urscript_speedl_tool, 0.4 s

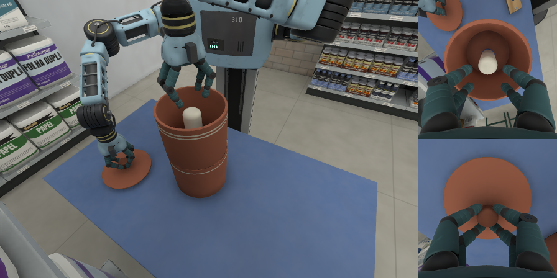R -343 550 423, 0 100 0, 92 0 40, 16, tips 19 -16 130, 19 17 130, -19 11 130, -19 -10 130. L -60 247 387, -1 100 -1, 85 1 52, 50, tips 19 33 131, 19 -33 131, -19 -33 131, -19 34 131. Base. Camera 596, -4 72 69, 100 5 0

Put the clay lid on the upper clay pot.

speedl(in_tool([0.000, 0.000, -0.031, 0.00, 0.00, 0.00]), a=5) # right
rq_move(251) # right
set_thumb([0.000, 0.000, 0.000]) # right
set_index([0.000, 0.000, 0.000]) # right
set_middle([0.000, 0.000, 0.000]) # right
set_ring([0.000, -0.003, 0.004]) # right
speedl(in_tool([-0.036, 0.028, -0.019, 0.00, 0.00, -0.15]), a=5) # left
rq_move(141) # left
set_thumb([0.000, 0.000, 0.000]) # left
set_index([0.000, 0.000, 0.000]) # left
set_middle([0.000, 0.000, 0.000]) # left
set_ring([0.000, 0.000, 0.000]) # left
set_base([0.000, 0.000, 0.000])
